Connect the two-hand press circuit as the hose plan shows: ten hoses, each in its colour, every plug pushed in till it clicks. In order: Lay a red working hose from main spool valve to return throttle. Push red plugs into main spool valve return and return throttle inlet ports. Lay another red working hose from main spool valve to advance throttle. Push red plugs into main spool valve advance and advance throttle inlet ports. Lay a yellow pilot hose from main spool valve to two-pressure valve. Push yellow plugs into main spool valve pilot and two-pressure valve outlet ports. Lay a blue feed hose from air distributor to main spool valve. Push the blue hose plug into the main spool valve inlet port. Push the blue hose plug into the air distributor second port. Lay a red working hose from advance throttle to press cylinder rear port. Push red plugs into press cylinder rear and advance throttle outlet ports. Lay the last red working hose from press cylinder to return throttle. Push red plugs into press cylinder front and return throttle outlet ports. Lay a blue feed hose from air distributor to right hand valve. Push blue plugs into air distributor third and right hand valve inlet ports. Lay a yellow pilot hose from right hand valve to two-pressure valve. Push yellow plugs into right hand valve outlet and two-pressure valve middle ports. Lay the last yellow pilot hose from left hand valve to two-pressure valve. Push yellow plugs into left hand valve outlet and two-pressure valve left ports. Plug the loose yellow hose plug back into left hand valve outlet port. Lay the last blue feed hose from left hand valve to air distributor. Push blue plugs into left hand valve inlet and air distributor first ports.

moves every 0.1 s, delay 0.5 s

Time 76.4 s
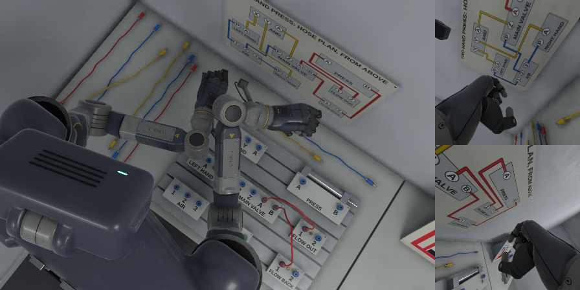C578 R557738311554578470584453527013t518527607i517567608m506544575r490541566l479539560e504751252 L496765355485570570448555435013t517473607i517433608m506457574r490460566l479461560e413748321

R526534494489500508500 L500510525489500508500
R529538493489500508500 L500514527489500508500
R530540492489500508500 L501518528488500508500
R530541492490500508500 L501523525488500508500
R529542493490499508500 L502527521488501508500e510491516
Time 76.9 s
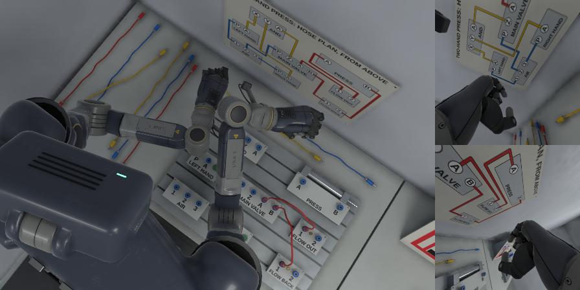C578 R562744309550579464586459530013t518527607i517567608m506544575r490541566l479539560e505751250 L495767359482573565446548431013t517473607i517433608m506457574r490460566l479461560e413748322

R527543493489499508500 L502530513488501508500
R523544494490500508500 L503530506489500508500
R516543496491500507500 L503528499491500506500
R508541498493499505500 L502524494493500505500
R500535500496499503500 L501521491
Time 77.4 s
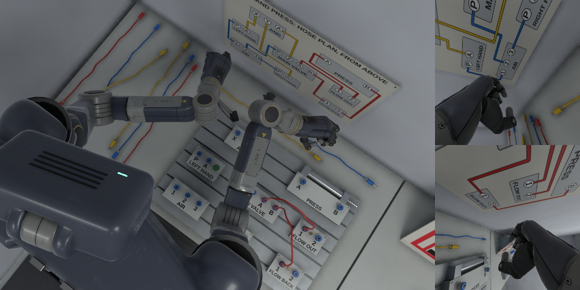C578 R578766305537576447591481536013t518527607i517567608m506544575r490541566l479539560e508751251 L495778374468582547440521423013t517473607i517433608m506457574r490460566l479461560e417744329

R494529501499500501500 L501518491
R492522501 L500515492
R493516501 L500511493
R496508501 L500506496
hold
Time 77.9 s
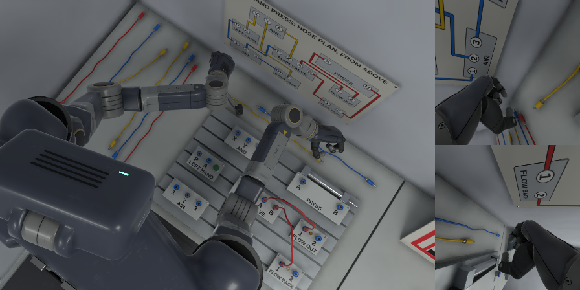C578 R587790302528569434592500539013t518527607i517567608m506544575r490541566l479539560e512749256 L497794375458585533439500421013t517473607i517433608m506457574r490460566l479461560e424742331

hold
hold
hold
hold
hold
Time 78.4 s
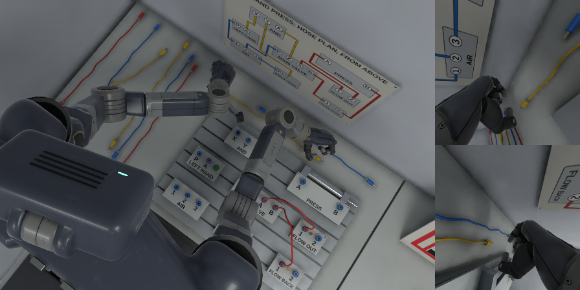C578 R584800303528569433592500539013t518527607i517567608m506544575r490541566l479539560e512748257 L497800372458585533439500421013t517473607i517433608m506457574r490460566l479461560e425743329

R499499499
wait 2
R499508500 L499509498
R499518500500501500500 L499519497500499500500e506499500
R499524500500502500500 L500524497e508499500
R500525500 L500525498500499500500e508499499
R500521499 L499522498
R499515499 L499515498
R499507499 L499508499
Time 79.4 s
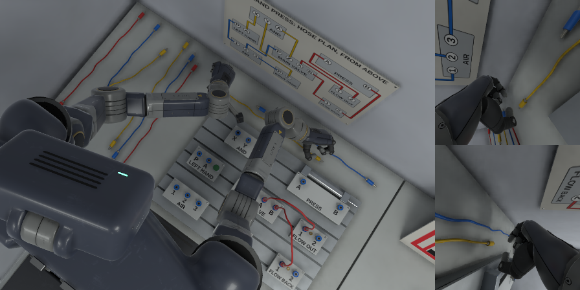C578 R584804303527569433593500538013t518527607i517567608m506544575r490541566l479539560e512748258 L497804371458585532439500421013t517473607i517433608m506457574r490460566l479461560e425743329

hold
hold
L499502499499500500500
hold
Rt500504500i500496500 Lt501496500i500503501
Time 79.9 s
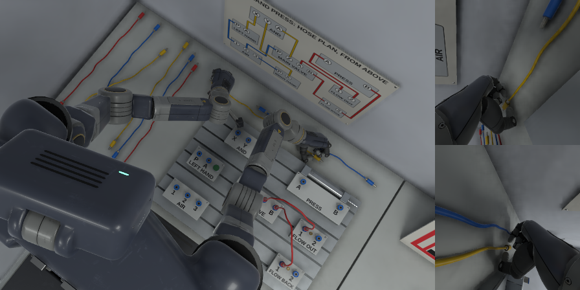C578 R584813303527569433593500537013t517527606i517567608m506544575r490541566l479539560e515745262 L497814371457585532440500420013t517473606i517433607m506457574r490460566l479461560e429743328

Rt500505500i500495500 Lt501495500i501504501
Ri501495500 L499501498
Ri501495500 Li500505500
Ri501495500 Li500505500
Rt500502500i500494500 Lt500499500
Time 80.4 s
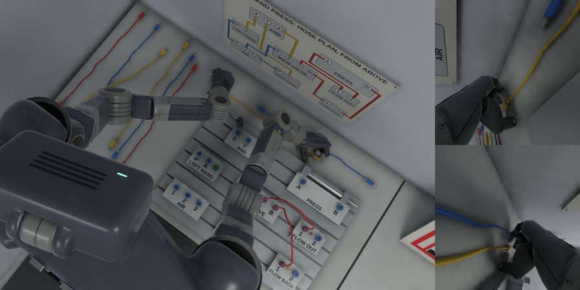C578 R584814303526569433593500537013t517528606i517566608m506544575r490541566l479539560e515745262 L497814371458585532440500420012t517473606i517434607m506457574r490460566l479461560e428743328

Rt500503500i500494500 Lt500498500i501504500
Rt501502499i501496498m500500499 Lt500497500i501504500
R499501498500501500500t501506497i501493496m500500497r500500497l501501498 Li500504501
Rt501510495i502490494 Lt500500499i500501500
R499501499500500500500m500500497l501500497 Lt501497498i501503498m500500498r500500498l500500498
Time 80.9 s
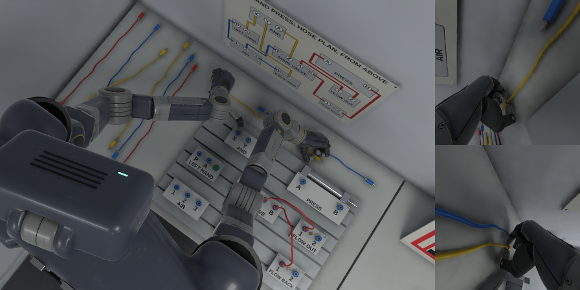C578 R584813304527570433593500537005t517532607i518560609m506544575r490541566l479539560e515746262 L498814371458585532440500420004t518468606i518439607m506457574r490460566l479461560e428743328

Rm500500497r500500497l500500497 Lt501493496i501506496m500500497r500500497l501500497
Ri502490495m500500497 Lt501492496i501507496m500500497
Rm500500497r500500497l500500498 Lt500492497i501508497m500500497r500500497l501499497
R498501499m500500497r500500497l500501498 L499501499m500500497r500500497
R497501500 Lm500500497l500500498
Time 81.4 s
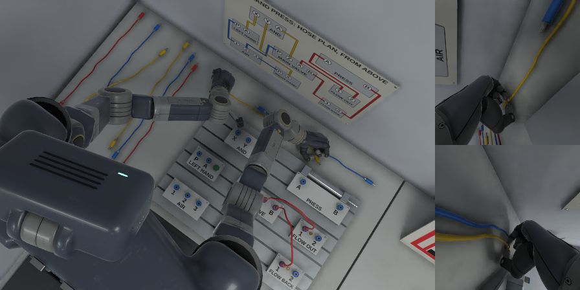C578 R584813303526570433593500536002t518535606i518558608m506544572r490541563l479540557e515745262 L497814371458585532440500420002t518466606i519442607m506457574r490460566l478461559e428743328

Ri502489494m500500497r500501497l500501498 L499501498m500500497r500500497l500500498
R498501500
Rm500500497l500501498 Lt501492496m500500497r500499497l500499498
Rm500501498r499501499
hold
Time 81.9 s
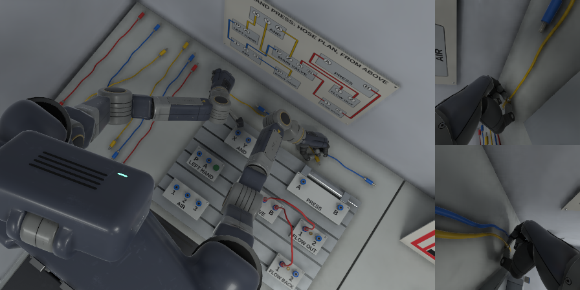C578 R583813304527570433593499536001t518535606i518559608m507544567r491540559l479540554e515745262 L498814371458585532440500420001t518466606i518442607m506457569r490460561l479460555e429743328

Lm500499498r499499498l500499498
Rm500500499r500501499
R498500500 L500500498
R496492500 L501494497m500499499r500498499
R494482500 L502486496
R493474497502500500500t501506498i502492496 L502477496t500495498i501506497
R491471492505502500500t500503498i501494497 L501473495499501499500t500497499i501503498
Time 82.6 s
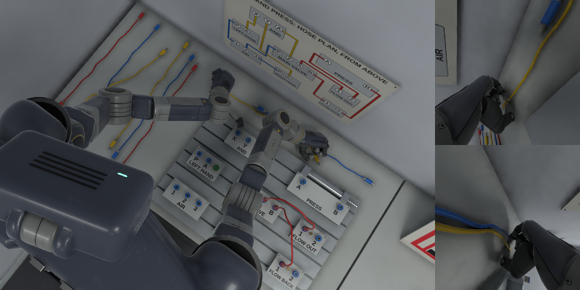C578 R583813304526570433593499536002t518535606i518558608m507545563r490542557l478542551e515745262 L498814371458585532440500420001t518465606i518442607m506456564r490458556l478459551e429743328

R491470488510504499500t500504498 L499473495495503496500
R490471485515505499500t500505497i501493496 L497473495491505493500m500500501r500500501
R489471482517506499500t500507497 L496472495489506492500e476502499
R489471481517506499500i502492495 L496471494489506491500t500496498i500505498e479501499
R487472484517506499500t501508497i502491495 L498470494489506491500e482501499
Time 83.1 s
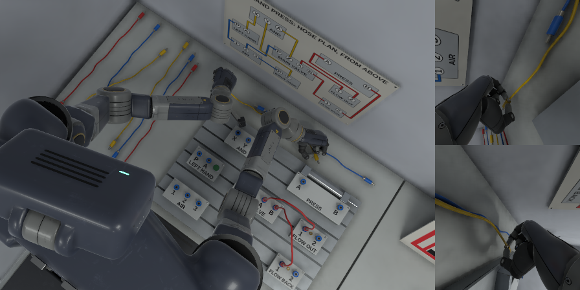C578 R580804303525572436594498535002t518535606i519558609m507545562r490543556l478542551e511749256 L499805369459586531439500420002t518466606i518442607m506455563r490457556l478458551e427744328

R484472487517506499500t501509496i502490494 L500471493489507491500t500495498i501505498e486500500
R481472490517506499500 L502472492489507491500t500496499i501504498m500500499r500500499
R480474493517506499500 L503473491488506491500i501505498
R478475495516506499500 L503473490488506491500
R477475497516506499500 L504474490489506492500
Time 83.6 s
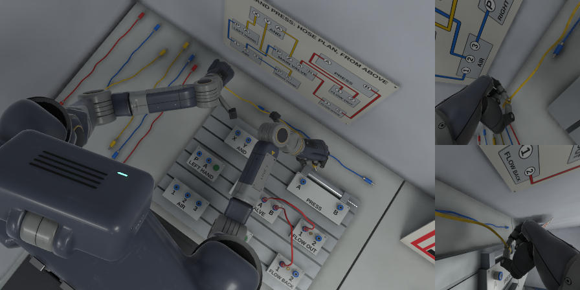C578 R574788295521589459596487523002t518534606i519558609m507545562r490543556l478542551e504754238 L498790365476595517431495428002t518466606i518442608m506455564r490457557l478458551e414745327

R477476498517506500500 L506475490489506492500m500500501
R477477499517506500500 L507475489488506491500i501504498l500500501
R476477501517506499500 L507475489488506491500r500500501
R476477501517506499500 L507475489489507491500
R475478501517506499500 L507476488489507491500e499494509
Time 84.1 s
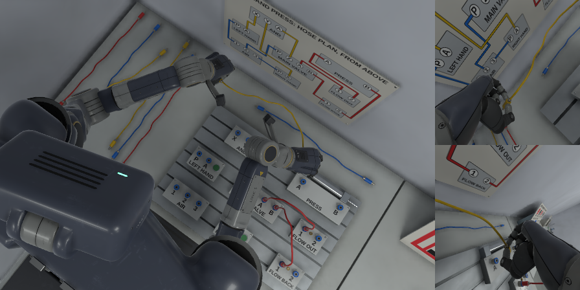C578 R562774293521597488598480507002t518534606i519558609m507545562r490543556l478542551e500754226 L501775360493600498421493439002t517466606i519442608m506455563r490457556l478458551e410744328

R476478501517506499500 L508476488488506491500
R476479501517506500500 L508476489488506491500
R476479501517506500500 L508477489489506491500
R476479501517506499500 L507478489489506491500
R476480501517506499500 L507479490488507491500
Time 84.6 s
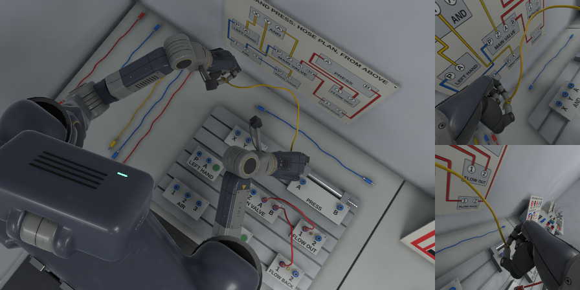C578 R549761295523596518597479488002t518534606i519558609m507545562r490543556l478542551e500754219 L506762353508597476413495451002t517466607i519442608m506455564r490457557l478458552e410742332

R478481501517505499500 L507480491488507491500
R480483501517505499500 L506482491489506491500
R481485501517506499500 L505484491489506491500
R483487500517506499500t500508496i501491495 L505486493489506491500
R485489500515505499500t500507497i501492496 L505488494490505492500
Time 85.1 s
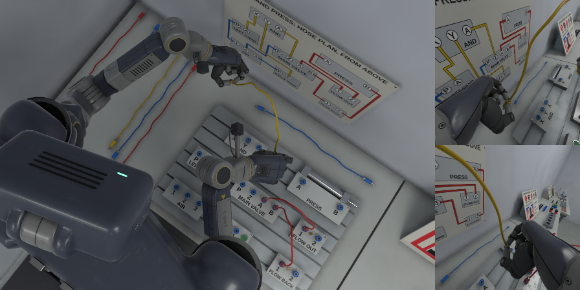C578 R536749297528584546594485471002t518534606i519558609m507545562r490543556l478542551e502753216 L511749347520586454407501463002t517466607i519442608m506455564r490457557l478458552e412740335

R488491500512504500500t500504498i501495497 L504489494492504494500
R493494500507502500500m500500501 L502494496496502497500
L500498498
hold
hold
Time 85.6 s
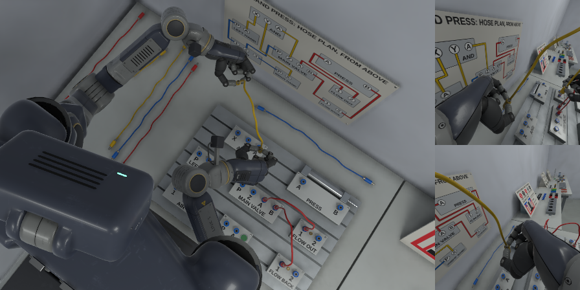C578 R526740298536566567590494458002t518534606i518558609m507545562r490543556l478542551e504753215 L514740342527571435404510472002t517466607i519442608m506455564r490457557l478458552e415740335

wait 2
B500500499
B497502491
B492506477
B486510462
B481514449
B478517439
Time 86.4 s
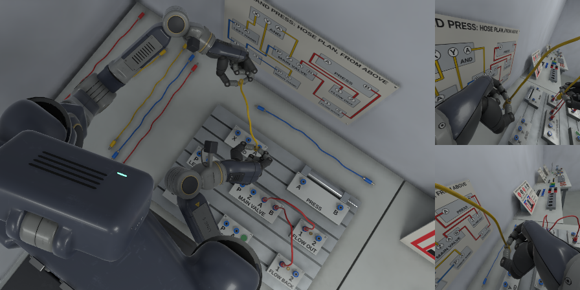C578 R525739299537561570590497456002t518534606i518558609m507545563r490543556l478542551e504753216 L515738341527568432404512474002t517466607i519442608m506455564r490457557l478458552e415740335

B477518434
B477518433
B478517436
B481515443
B484512455
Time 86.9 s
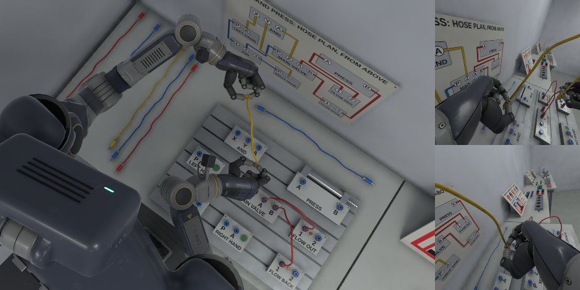C578 R523739282547561563581497442002t518534606i518558609m507545563r490543556l478542551e489753204 L520738326516568428401512489002t517466607i519442608m506455564r490457557l478458552e420740336

B489508469
B495504485
hold
hold
hold
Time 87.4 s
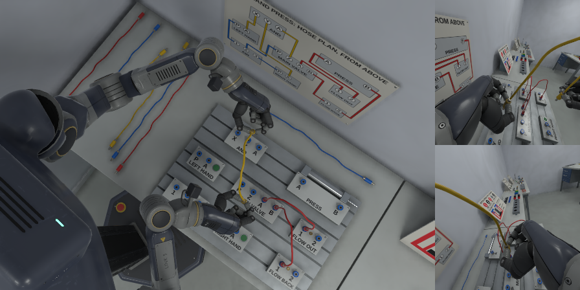C578 R515739262560561551566497425002t518534606i518558609m507545563r490543556l478542551e465753193 L522738305499568426401512512002t517466607i519442608m506455564r490457557l478458552e428740337

hold
hold
R498499499
hold
hold
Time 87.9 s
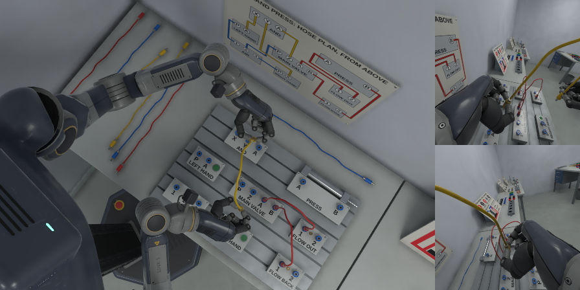C578 R515739259562562549564497423002t518534606i518558609m507545563r490543556l478542551e463753192 L523738303497568426402512514002t517466607i519442608m506455564r490457557l478458552e429740337

hold
R496511501 L504509503499500501500t501496498i500504497
R492524503500500501500 L510520507498500502500
R493533506500500502500 L514528510497500503500
R496539509499500502500 L517534512496500504500
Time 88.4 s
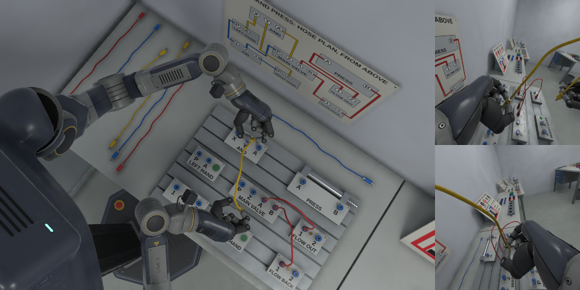C578 R515739259562561549564497423002t518534606i518558609m507545563r490543556l478542551e463753192 L523738302497568426402512514002t517466607i519442608m506455564r490457557l478458552e429740337

R502544511499500502500i501494497 L516540511496500504500t501495498i501506497r500500499
R509544513500500503500 L514543509497500504500t501494497m500500499l500500499
R517541515500500503500t500505498i501493496 L509545505497500504500t501493496i502507496
R523537516499500502500t500506498 L505545502497500504500t501492496i502508496
R524534514499500502500t501507497i502492495 L501543500497500503500t501491495i502509495
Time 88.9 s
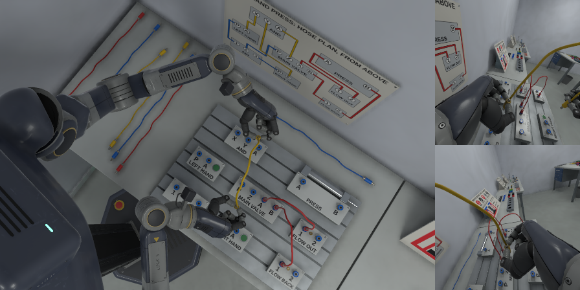C578 R512753262561563548564497423002t518534606i518558609m507545563r490543556l478542551e461752188 L529750307494564423401508514002t518466606i518442607m506455564r490457557l478458552e433739336

R522530512499500503500t501508496i502491494 L499538498498500502500t500491496e510498496
R517526510t501509496i502490494m500500499 L498532498e508498497
R512523507500500502500 L498527499500499500500e509497496
R506519504 L499521499e510497496
R502515501500500500500 L499515499500500500500i500508496
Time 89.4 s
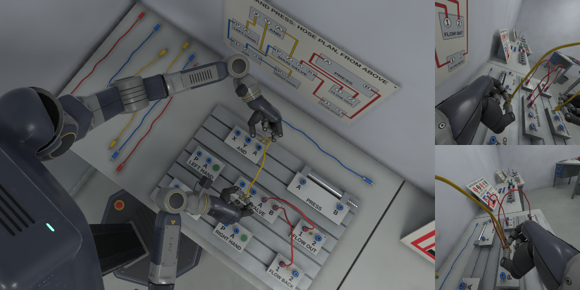C578 R522776271558566547564499423002t518534606i518558609m507545563r490543556l478542551e461753192 L533774309488557419401501515002t519466606i520443607m506455563r490457556l478458551e441738333

R501508499t500508496i502491495 L499508499t500492496i500507496
R500502499t499505498i501494497 Lt500495498i500504498
Rt500504498i501495497 Lt501496498
Rm500500501
Lt500496498m500500501l501500501
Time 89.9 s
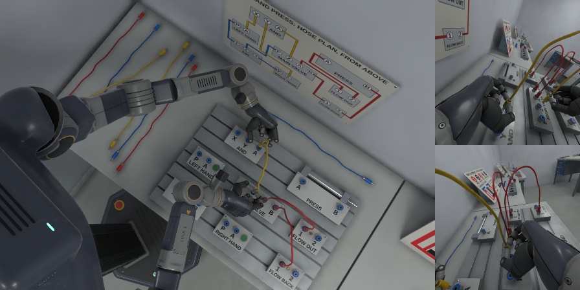C578 R529788275557568547564500423002t518534606i518558608m507545562r490543556l478542551e463754197 L533789309488556418401500515002t518466607i519443607m506455563r490457556l478458551e445737331

hold
hold
R499502499 L500502498
R498504500 L501504498
R498506500 L501506499
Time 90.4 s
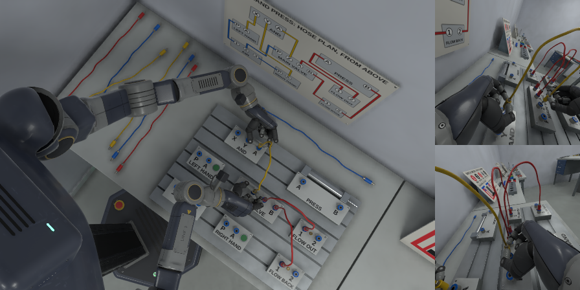C578 R529789274557568547564500423002t518534606i518558608m507545563r490543556l478542551e463754197 L533789309488556418401500515002t519466607i518442607m506455563r490457556l478459551e446736331

R499507499 L500506499
R500505499 L499503499504500499500
L498500500509500498500
L498500501510500498500
L498500500509500499500
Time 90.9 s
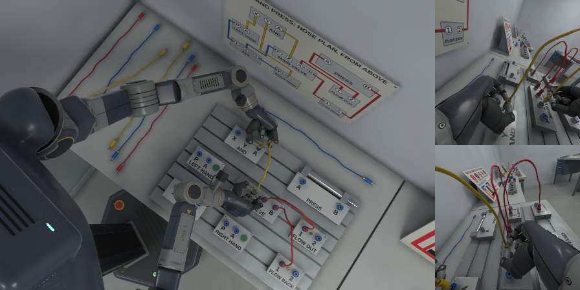C578 R528791275557568547564500423002t518534606i518558608m507545563r490543556l478542551e463754197 L533791309488556418401500515002t518466607i518442607m506455564r490457556l478459551e448736331

L498500500506500499500
hold
Ri501494497 Lt499495498i501505498
Rt499505498i501493497 Lt499494497i501506497
Rt500506497i502492496 Lt500493497i502507497m500500499
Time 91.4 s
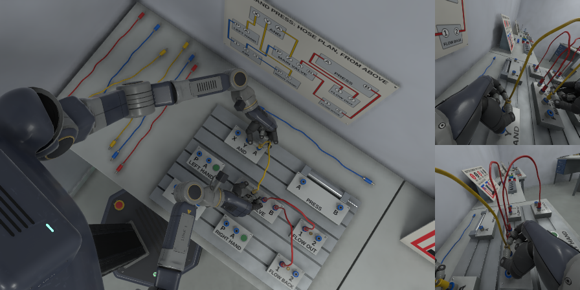C578 R528792274557568547564500423002t518534606i518558608m507545563r490543556l478542551e463754197 L533793309489567426401501515002t519466607i518442607m506455564r490457556l478459551e443738331

Rt500507497 Lt500492496i501508496l500500499
Rt500508497i502491495 Lt500491495i501509495
Rt500505498i501493496m500500499 Lt500492496i501508495
Rt500504499i500495497 Lt501491495i502509495
Rt500505498i500494496m500500501 Lt501488494i503511494l500500501
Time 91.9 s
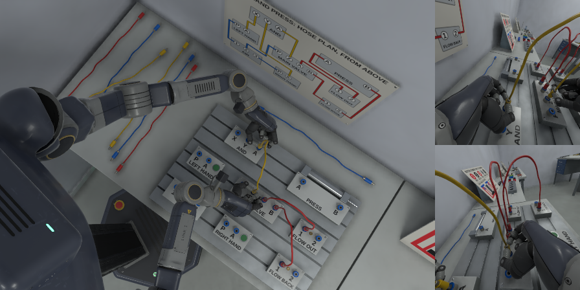C578 R528792274557568547564500423002t518534606i518558608m507545563r490543556l478542551e463754197 L533793310490568428401501515002t518466606i519442608m506455563r490457556l478459551e442739331

R500502499t500509496i501490494r500500501 L499502500t502480488i504518488m500500501r500500501
R499504499t501513493i503486491 L499504500t501481489i502517488r499500500
R499505499t501513494i503487492m500500499 L500504499t501480488i500517487l501500500
R500506500t501515492i503485490r500501499 L499505499t503477486i503520486
R500506500t501518490i504482489 L499506500t503475484i504522484m500500499
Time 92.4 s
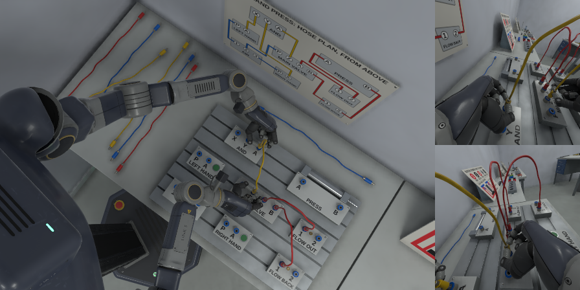C578 R528792274557568547564500423002t518534606i518558608m507545563r490543556l478542551e463754197 L533793310490568428401501515002t518466606i520443608m506455563r490457556l478459551e442739331

Rt501520488i504481487 Lt503475483
R499503500t501522486i504479485
Rt502524484i505477483
hold
hold
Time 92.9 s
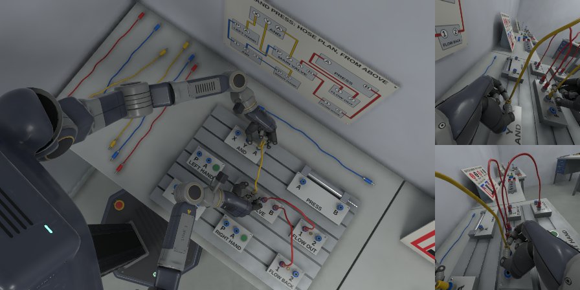C578 R529793274557568547563500423002t519534606i519558608m507545563r490543556l478542551e463754197 L533794310490568427401501515002t518466607i519443608m506455563r489457556l478458551e443738331

hold
R499502500t500513493i502487493 L498502499t501486493i502512493
R499500500t500500499i500499500 L498500499t500501500i500501500
R500498500t499498500i499501500 L499498499500500501500t500502500i500499500
R500497500t500497500i498503500 L499496499t500503500i500497500
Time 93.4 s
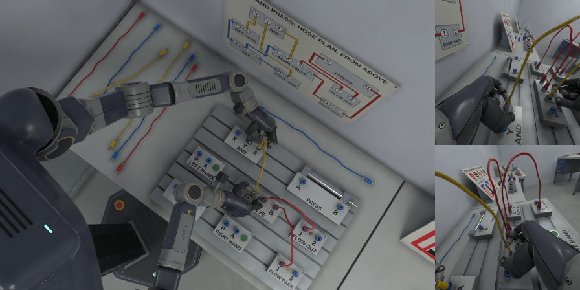C578 R529793274557568547563500423002t519535606i519558608m507545563r490543556l478542551e463754197 L533794310490568427401501515002t519466607i519443608m506455563r489457556l478459551e443738331

Rt500495501i499504499 L499495499t500504500i500496500
R499498499t500496500i499504499 Lt500504500i500496500
Rt500498500i499504500m500499502r500499502l500499501 Lt500501500i500496500m500501504r500502503l500501501
Rt499500500m500499506r500498503 Li499497500m500502507r500501503l501502505
Ri500501500m500498507r500497504l501498505 Lt499499499m500501508r500502507
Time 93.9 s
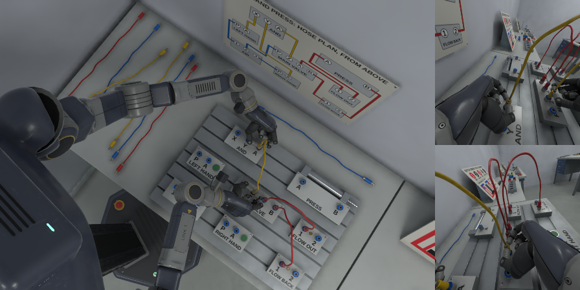C578 R529793274556568547564500423004t519533606i519559609m507545563r490543556l478542551e463754197 L533794310489568427401500515005t518468607i519441608m506455563r489457556l478459551e442739331

Rm500499507r500499506 Lm500500506l500501503
R499498500t499504500i500495500m500500506r500499507l501499507 L499498499t499495499i500504500m500500505r500501506l500500505
R500490500t500505500 L499489498t500495500i501505500
R502482500i501495500 L499482496i500505500l501500503
R501486499i501494500 L499486497i500505500
